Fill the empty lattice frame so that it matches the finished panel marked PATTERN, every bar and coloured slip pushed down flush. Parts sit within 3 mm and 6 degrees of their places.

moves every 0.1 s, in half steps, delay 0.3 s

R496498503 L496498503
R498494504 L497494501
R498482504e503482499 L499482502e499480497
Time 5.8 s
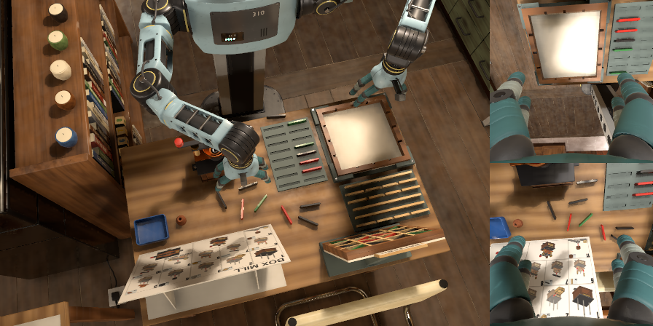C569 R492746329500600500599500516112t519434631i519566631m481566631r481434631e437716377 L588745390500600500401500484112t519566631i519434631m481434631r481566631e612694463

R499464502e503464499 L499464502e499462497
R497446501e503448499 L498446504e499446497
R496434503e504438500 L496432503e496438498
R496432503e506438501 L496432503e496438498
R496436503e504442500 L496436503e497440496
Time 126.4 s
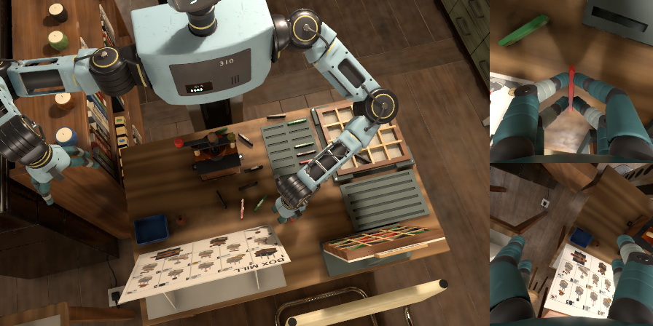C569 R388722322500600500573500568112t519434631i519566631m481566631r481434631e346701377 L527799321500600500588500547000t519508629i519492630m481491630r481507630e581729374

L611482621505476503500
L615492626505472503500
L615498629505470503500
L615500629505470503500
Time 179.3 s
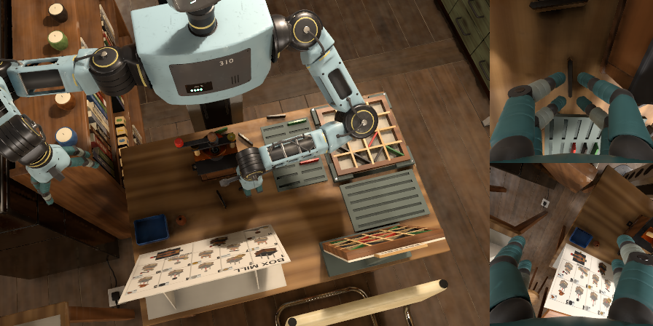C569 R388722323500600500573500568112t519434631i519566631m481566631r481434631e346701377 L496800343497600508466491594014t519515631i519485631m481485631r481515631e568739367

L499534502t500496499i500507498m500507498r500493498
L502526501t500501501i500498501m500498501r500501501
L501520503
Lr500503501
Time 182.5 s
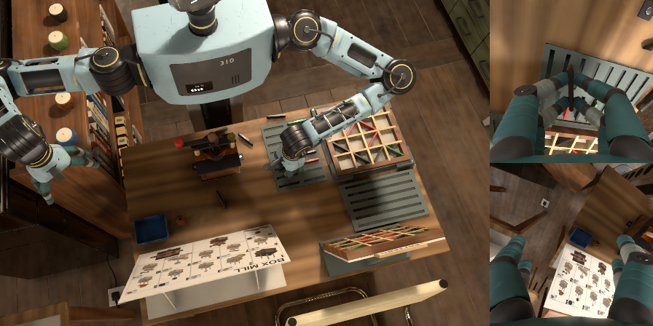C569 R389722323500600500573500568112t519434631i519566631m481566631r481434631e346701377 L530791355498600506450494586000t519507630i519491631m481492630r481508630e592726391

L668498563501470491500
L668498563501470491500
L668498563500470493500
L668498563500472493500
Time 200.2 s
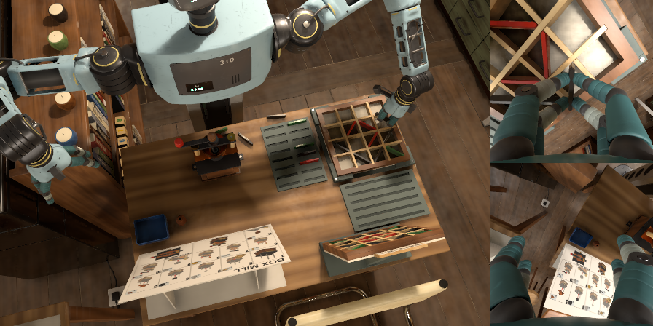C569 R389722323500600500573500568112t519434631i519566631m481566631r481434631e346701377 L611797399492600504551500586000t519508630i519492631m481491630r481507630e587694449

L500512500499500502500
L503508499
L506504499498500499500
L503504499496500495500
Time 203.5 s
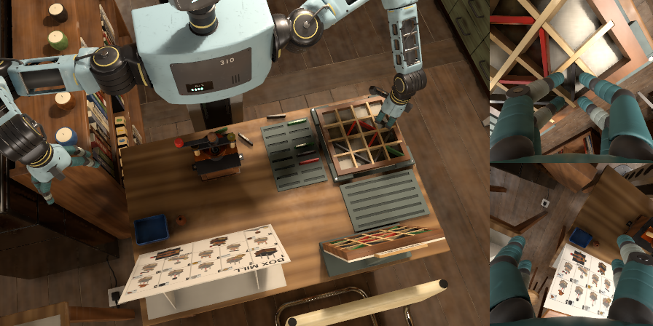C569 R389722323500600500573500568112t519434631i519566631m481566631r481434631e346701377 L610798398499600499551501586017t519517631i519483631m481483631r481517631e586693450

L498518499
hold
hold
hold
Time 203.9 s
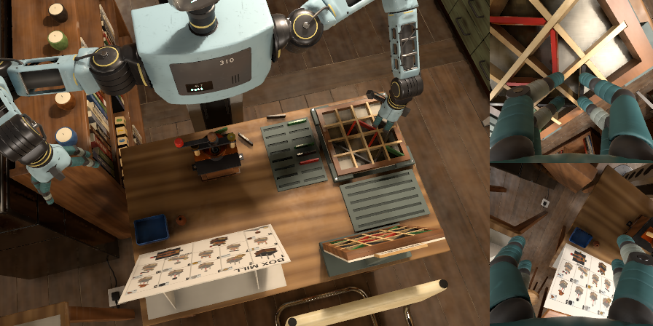C569 R389722323500600500573500568112t519434631i519566631m481566631r481434631e346701377 L608800395500600500551500586017t519517631i519483631m481483631r481517631e587693448

Lr500501500
hold
hold
L500480500t500500501r500501501
L500456500e481490526
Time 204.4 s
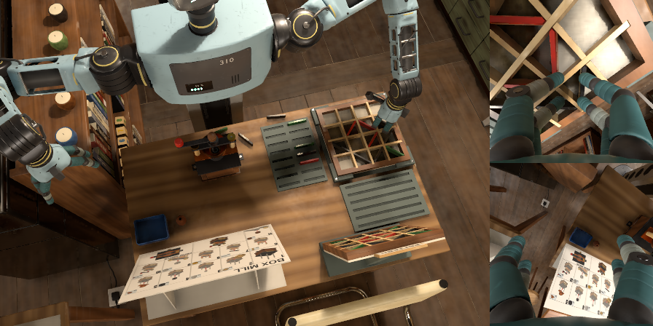C569 R389722323500600500573500568112t519434631i519566631m481566631r481434631e346701377 L608801395500600500551500586017t519517631i519483631m481483631r481516631e588694447

L499436502
L499432502
L499450502
Lt500500499
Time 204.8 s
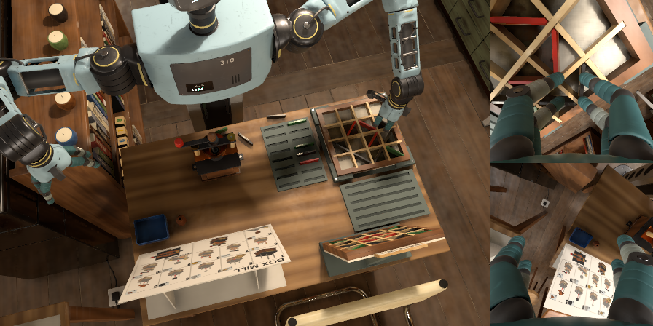C569 R389722323500600500573500568112t519434631i519566631m481566631r481434631e346701377 L608797395500600500551500586018t519517632i519483631m481483631r481517631e587693448

L500490500
L500498500500500500500
hold
hold
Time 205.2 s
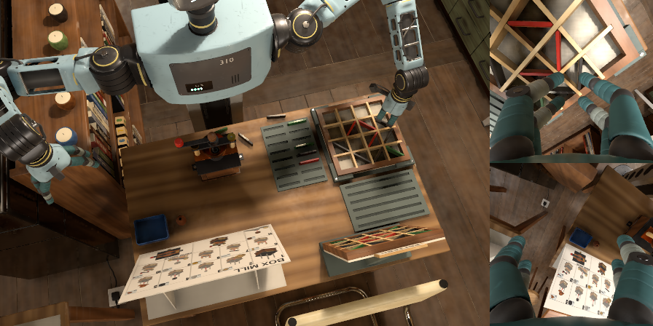C569 R389722323500600500573500568112t519434631i519566631m481566631r481434631e347701377 L608789395500600500551500586017t519517631i519483631m481483631r481517632e583691453

B497501500
B488502500
B476505499
B464508499
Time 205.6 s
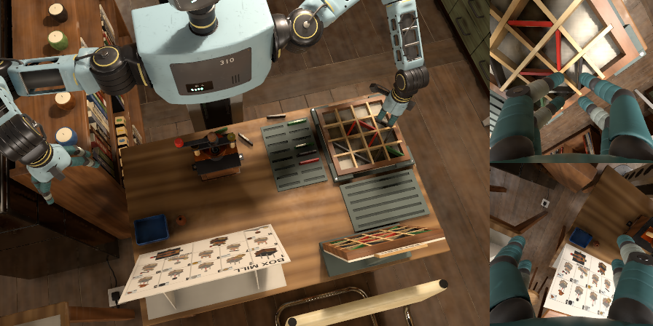C569 R389722323500600500573500568112t519434631i519566631m481566631r481434631e346701377 L608789395500600500551500586017t519517631i519483631m481483631r481517632e583691453

B454510499
B446511499
B441513499
B439513499
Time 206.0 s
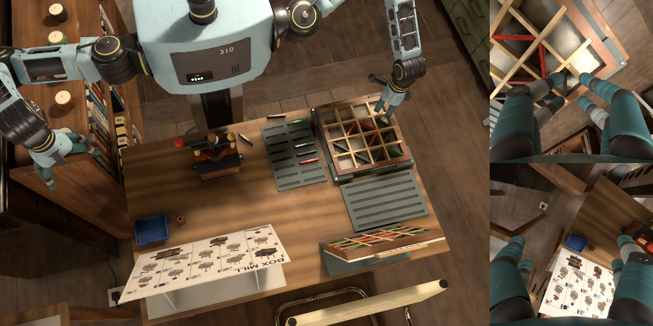C569 R388722335500600500573500568112t519434631i519566631m481566631r481434631e346701387 L608789407500600500551500586017t519517631i519483631m481483631r481517632e583690462

B440513499
B444512499
B450511499
B459508499
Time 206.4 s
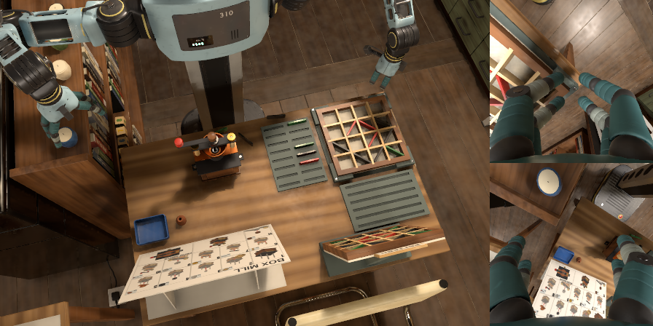C569 R388722365500600500574500568112t519434631i519566631m481566631r481434631e346701419 L608789437500600500552500586017t519517631i519483631m481483631r481517632e583691494

B471506500
B483504500
hold
L500500493
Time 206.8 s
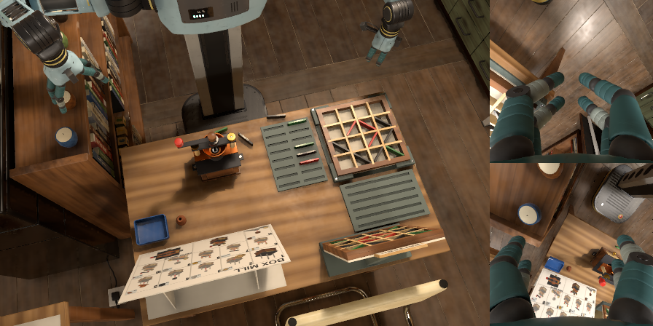C569 R387721386500600499574501568112t519434631i519566631m481566631r481434631e345701438 L607789456500600499552500586017t519517631i519483631m481483631r481517632e582691512

hold
hold
hold
hold
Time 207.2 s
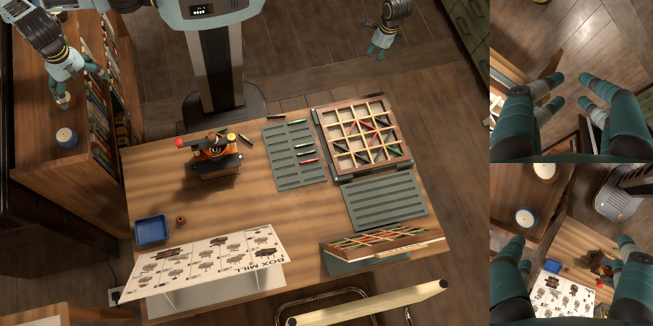C569 R387722385500600500574500568112t519434631i519566631m481566631r481434631e345701440 L607789456500600500552500585017t519517631i519483631m481483631r481517632e582691514

hold
hold
L486500489
L470502477500498500500
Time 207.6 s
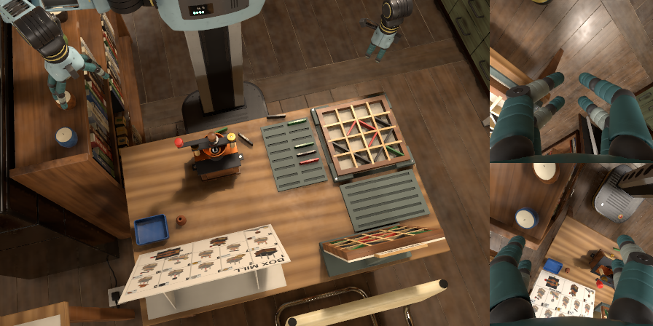C569 R387722386500600500574500568112t519434631i519566631m481566631r481434631e345701440 L607789457500600500552500585017t519517631i519483631m481483631r481517632e582691514

L439504453500490500500
L414504431500482500500
L390506412500472500500
L377506401500462500500
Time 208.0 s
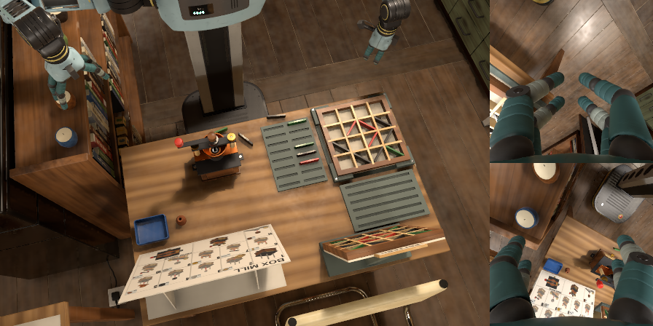C569 R387722386500600500574500568112t519434631i519566631m481566631r481434631e345701440 L603790453500600500550500586017t519517631i519483631m481483631r481517632e584691512

L373508397500456500500
L371508397497450501500
L371506397497448501500
L371506397497446501500
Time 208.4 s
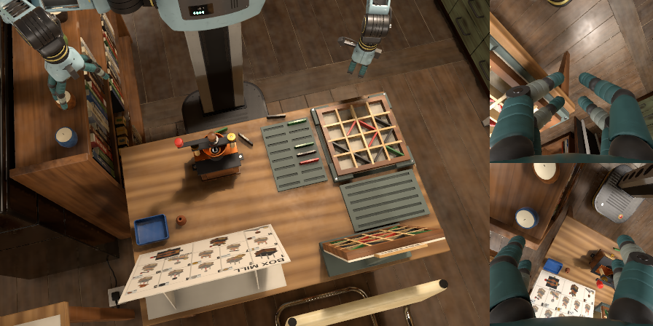C569 R387722386500600500574500568112t519434631i519566631m481566631r481434631e345701440 L585791438500600501534499594017t519517631i519483631m481483631r481517632e591696502

L371506397499446502500
L371506397499448502500e506564344
L372508398499454502500
L378510404497460501500
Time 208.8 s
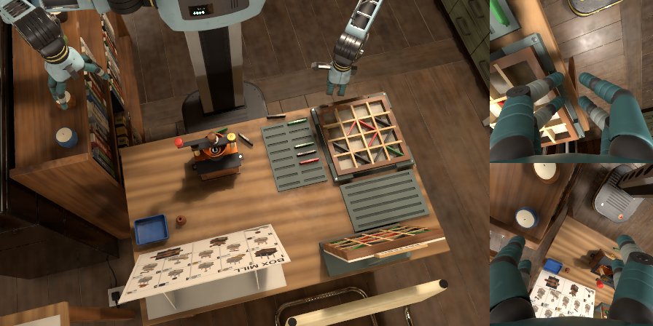C569 R387722386500600500574500568112t519434631i519566631m481566631r481434631e345701440 L566792423501600501509499600017t519517631i519483631m481483631r481517632e596703487

L400522422497470501500
L426532445497480501500
L458532469
L481522489
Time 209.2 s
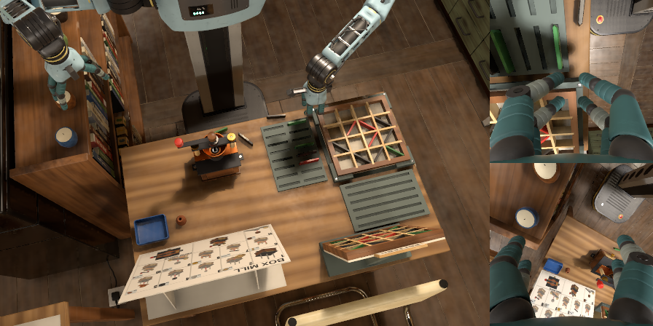C569 R387722385500600500574500568112t519434631i519566631m481566631r481434631e345701440 L546794406500600501483499599017t519517631i519483631m481483631r481517632e596714462

hold
hold
hold
hold
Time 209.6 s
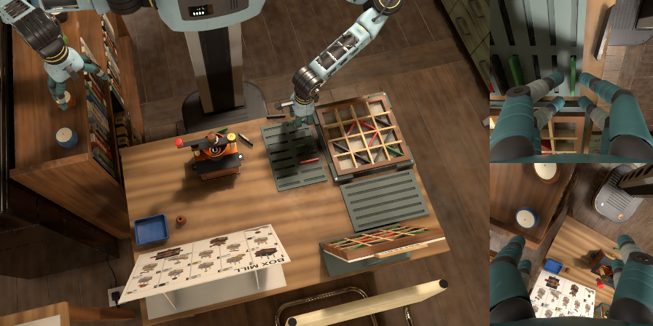C569 R387722385500600500574500568112t519434631i519566631m481566631r481434631e345701440 L539798400500600500477500597017t519517631i519483631m481483631r481517632e592719450

hold
hold
L502500504
hold
L502500504
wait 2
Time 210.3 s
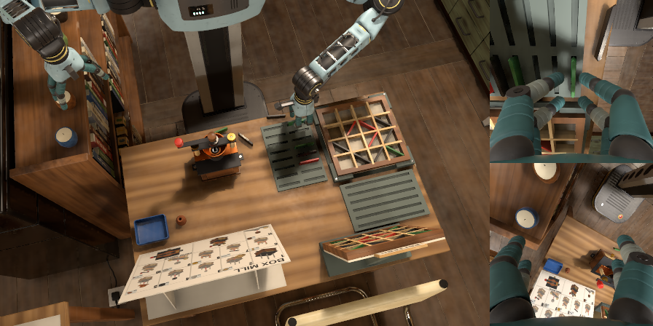C569 R387722385500600500574500568112t519434631i519566631m481566631r481434631e345701440 L539799400500600500477500597017t519517631i519483631m481483631r481517632e592720450

L498506503
L494512506500502500500
L494518506
L495520504
L499524502500502500500
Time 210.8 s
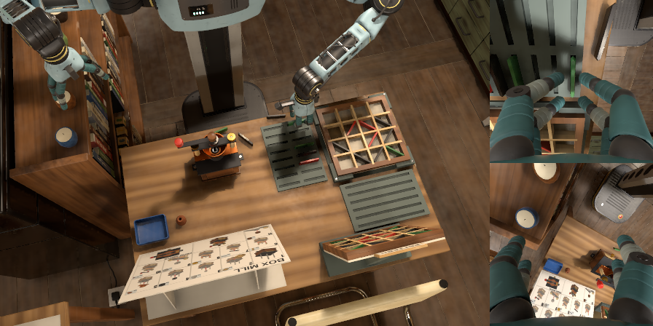C569 R387722385500600500574500568112t519434631i519566631m481566631r481434631e345701440 L539799400500600500477500597017t519517631i519483631m481483631r481517632e592720450

L499524502
L501522503
L501518503
hold
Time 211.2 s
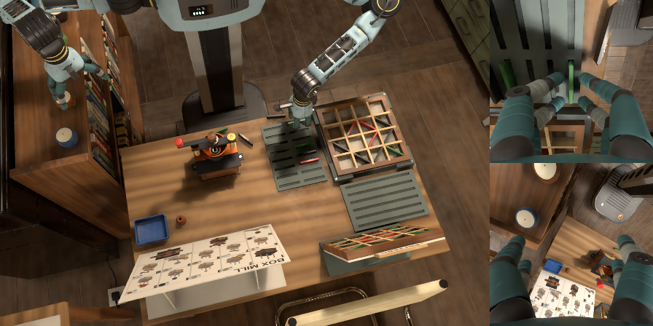C569 R387722385500600500574500568112t519434631i519566631m481566631r481434631e345701440 L538803401500600500478500598017t519517631i519483631m481483631r481517632e591721450

hold
hold
Lt500496500i500505500m500504500r500494499
hold
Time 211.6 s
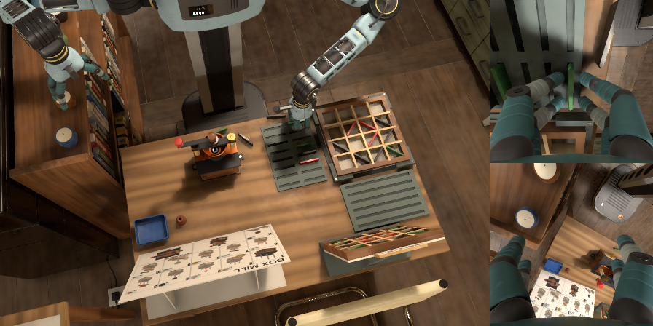C569 R387722385500600500574500568112t519434631i519566631m481566631r481434631e345701440 L538806401500600500478500598017t519517631i519483631m481483631r481517632e590723449

Lt500496500i500505500m500504500r500494499
Lt500496500i500505500m500504500r500495500
Lt500496500i500505500m500504500r500496500
Lt500496500i500505500m500504500r500496500
Lt500498500i500500499m500505500r500501500
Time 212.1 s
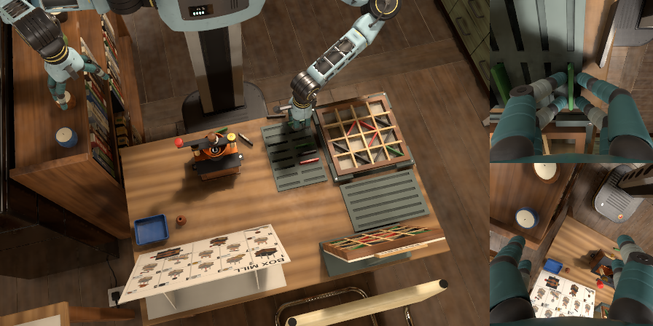C569 R387722385500600500574500568112t519434631i519566631m481566631r481434631e345701440 L538806401500600500478500598010t519513631i519488631m481487631r481512631e590723449

Lt500495498i500510495m500509496r500490496
Lt500483491i500528483m500526485r500473484
Lt500473482i500540468m500538470r500460468
Lt500471480i500542465m500540466r500458464
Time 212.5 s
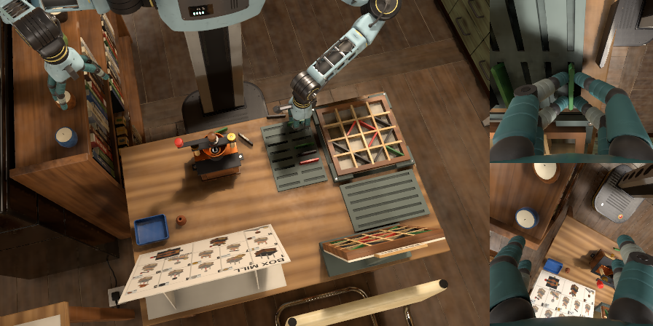C569 R387722385500600500574500568112t519434631i519566631m481566631r481434631e345701440 L538806401500600500478500598004t519510631i519490632m481489631r481510631e590723449

Lt500472481
Lr500459465
hold
hold
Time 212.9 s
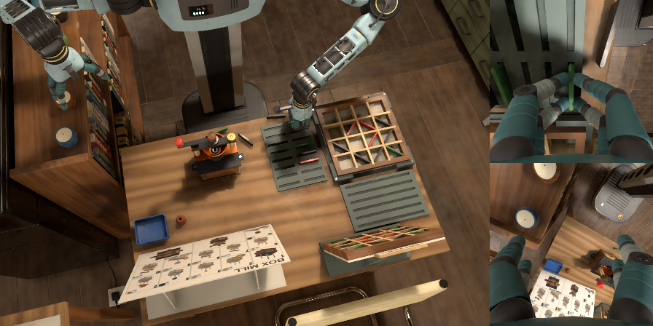C569 R387722385500600500574500568112t519434631i519566631m481566631r481434631e345701440 L538806401500600500478500598000t519508630i519492630m481492630r481508630e590723449

L499486502
L502468501500502500500
L512442503499514502500
L530424504501530503500
L564430506501556506500
L595446509502578508500
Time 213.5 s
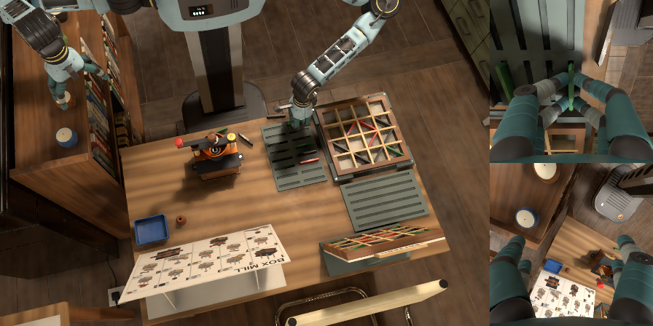C569 R387722385500600500574500568112t519434631i519566631m481566631r481434631e345701440 L538803401500600500479500598000t519508630i519492630m481492630r481508630e591722450

L620472510503594511500
L628492513504596512500
L607516509505578508500
L577530508504554505500
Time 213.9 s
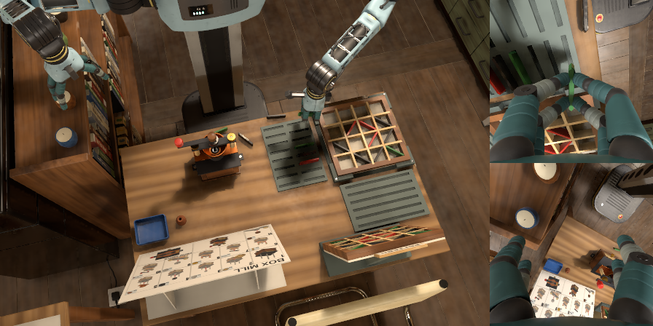C569 R387722385500600500574500568112t519434631i519566631m481566631r481434631e345701440 L549792402497600501511499599000t519508630i519492630m481492630r481508630e595715457

L542532504
L520522503
hold
L501504503500502500500
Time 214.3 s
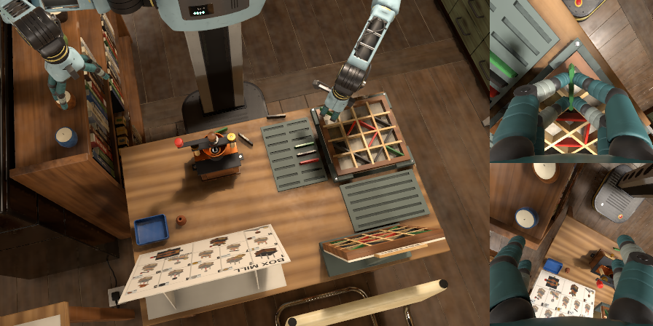C569 R387722386500600500574500568112t519434631i519566631m481566631r481434631e345701440 L565795403493600506550499587000t519508630i519492630m481492630r481508630e597712466

hold
hold
hold
hold
L499502502498500499500
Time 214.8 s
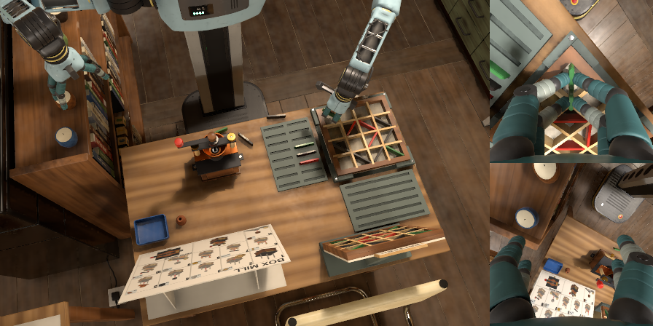C569 R387722386500600500574500568112t519434631i519566631m481566631r481434631e345701440 L567797403493600506553498585000t519508630i519492630m481492630r481508630e596713465

L499508502497500501500
L501512503
L502514501
L503510499
L506506499
L504504500498500496500
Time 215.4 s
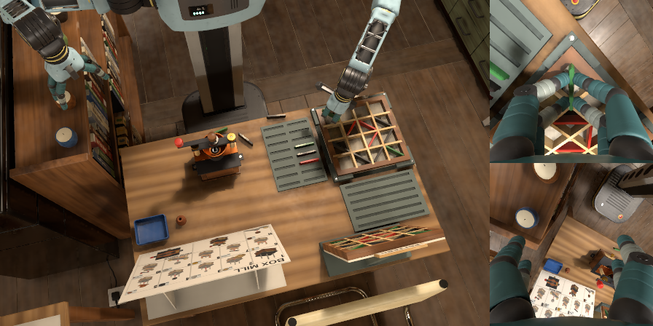C569 R387722385500600500574500568112t519434631i519566631m481566631r481434631e345701440 L567798403493600506553499585000t519508630i519492630m481492630r481508630e596713466

L502504501495500492500e501494498
L498506503492500490500
L496504502492500490500t500474482i500541466m500540465
L495504504494500491500
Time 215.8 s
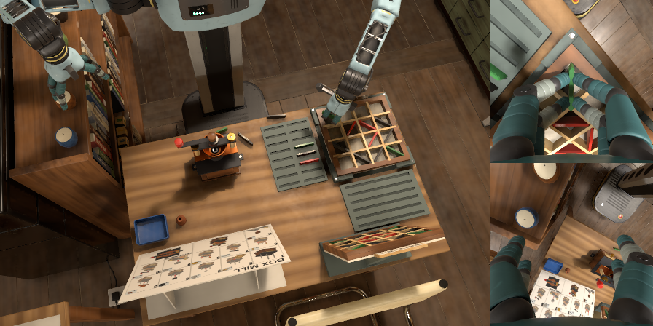C569 R387722385500600500574500568112t519434631i519566631m481566631r481434631e345701440 L567800403493600505553499585000t519508629i519492630m481492630r481508630e596713465

L498504503
L498504503498500496500
hold
hold
